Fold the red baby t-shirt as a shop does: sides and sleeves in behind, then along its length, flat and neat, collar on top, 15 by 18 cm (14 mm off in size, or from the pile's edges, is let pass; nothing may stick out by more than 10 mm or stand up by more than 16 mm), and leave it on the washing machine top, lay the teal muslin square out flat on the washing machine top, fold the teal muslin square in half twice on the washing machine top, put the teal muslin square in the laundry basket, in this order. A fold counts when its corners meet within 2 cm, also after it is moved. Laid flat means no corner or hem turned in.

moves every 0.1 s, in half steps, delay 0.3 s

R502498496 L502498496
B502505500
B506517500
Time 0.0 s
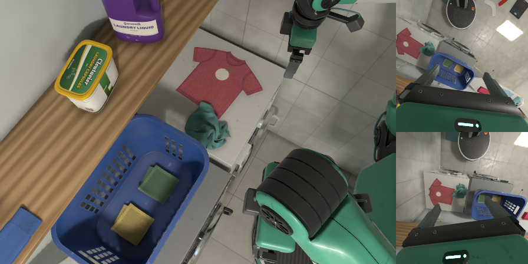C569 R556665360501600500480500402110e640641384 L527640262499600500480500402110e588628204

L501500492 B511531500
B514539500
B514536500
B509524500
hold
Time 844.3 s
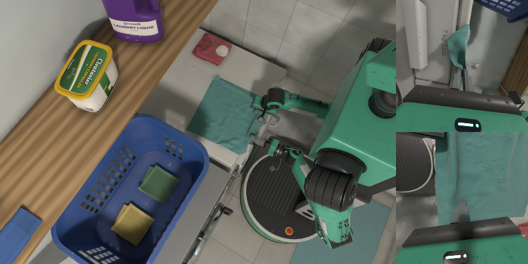C569 R564850408475596515408472526000e668821390 L558851376412507547494400504006e626813266

hold
hold
hold
hold
hold
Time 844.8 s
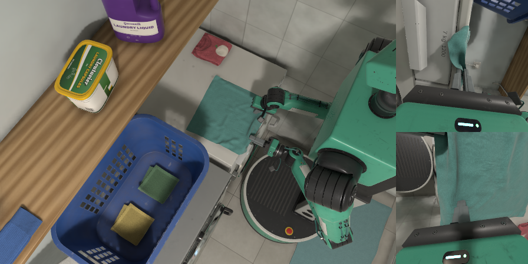C569 R564850408475596515408472526000e668821390 L557851376412507547494400504006e626813266

L500500500500500500497
hold
L500498500500500500504
hold
L500498500500500500495
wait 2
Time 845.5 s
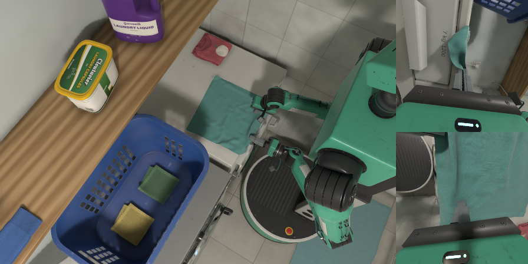C569 R564850408475596515408472526000e668821390 L557850376412507547494400504002e626813266

hold
L502500498
hold
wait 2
L504498498
L508496495
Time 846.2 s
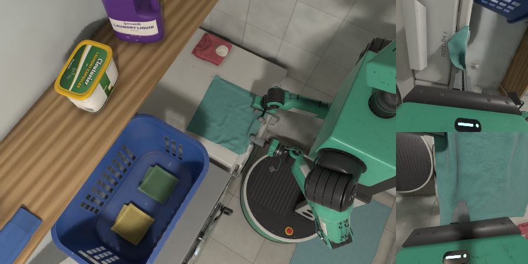C569 R564850408475596515408472526000e668821390 L558851376412507547494400504002e626813266

L513496493
L515496491
L517496491
L517496491
L515496493502500500500
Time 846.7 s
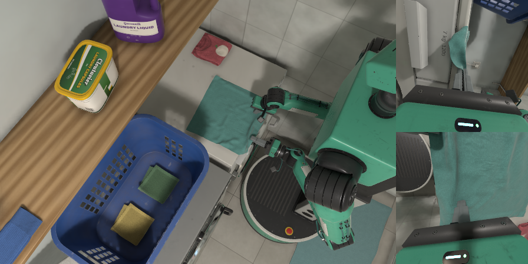C569 R564850408475596515408472526000e668821390 L560850375412507547494400504002e627813264

L510496495
hold
L502498498
L500498498
hold
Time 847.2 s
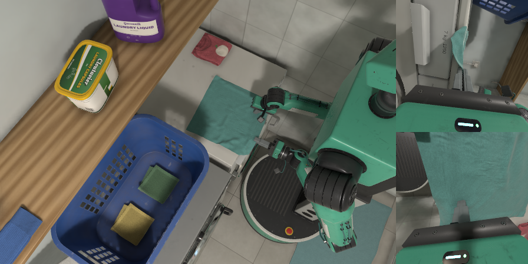C569 R564850408475596515408472526000e668821390 L563849373412507547494400503002e628812263

hold
hold
L500500500500498500510
L500500500500498500505
L500500500500500500505
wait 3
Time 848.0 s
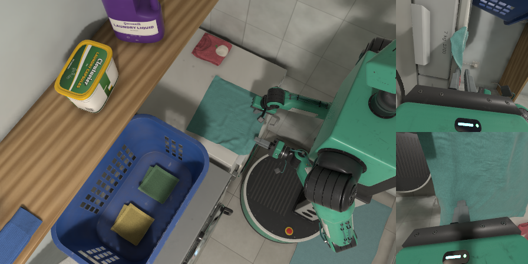C569 R565850408475596515408472526000e668821390 L563849373412507546494400503012e629812263

hold
hold
hold
hold
L505500508
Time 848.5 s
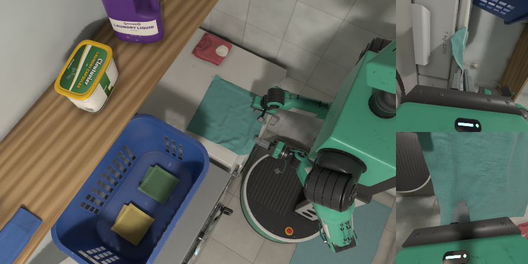C569 R564850408475596515408472526000e668821390 L563849373412507547494400503007e629812263

L509502517
L510504523
L508504525e510502525
L506504523e510502523
L505506516e504502518
L499504510e499504510
L496502504e498502506
